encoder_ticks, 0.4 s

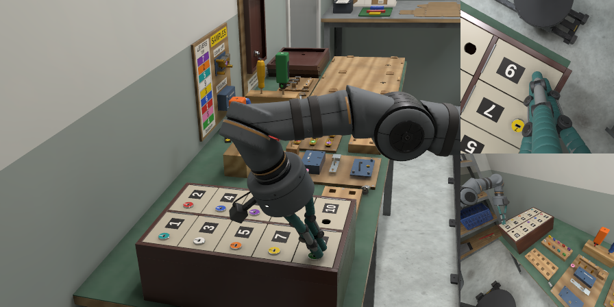R joints -82 64 73 23 -63 137 73, 480 230 153, -31 -29 -90, -92 35 21, 2. Torso joints 784. Base. Camera 315 1107 755, 31 -85 -41, -95 -32 -6
1112,2779,2879,2305,1336,3608,2882,2,784,0,0,2048

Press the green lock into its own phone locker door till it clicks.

1117,2774,2888,2305,1341,3603,2885,4,782,0,0,2048
